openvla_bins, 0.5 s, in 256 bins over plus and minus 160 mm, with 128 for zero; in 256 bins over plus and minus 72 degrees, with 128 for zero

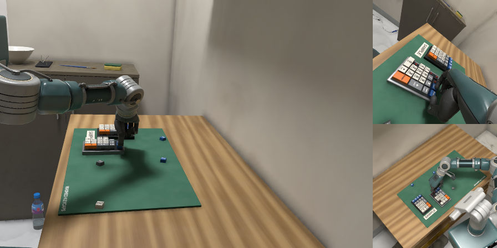R -214 68 1093, -8 96 25, -16 -26 95, 8, tips 18 30 106, 18 62 106, 6 43 74, -10 40 66, -21 39 60. Base. Camera 463, 9 -94 -32

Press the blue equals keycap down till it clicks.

127 128 128 128 128 128 24 128 128 129 127 130 130 128 128 128 128 128 128 128 128 128 128 128 128
